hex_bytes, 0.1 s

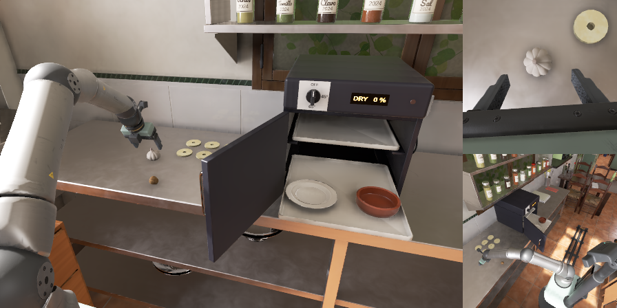R -339 489 1036, 10 87 49, 98 0 -20, 90. Base. Camera 570, -1 46 89, 100 2 0

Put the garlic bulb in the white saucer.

8037FB8278008008002E9800800800
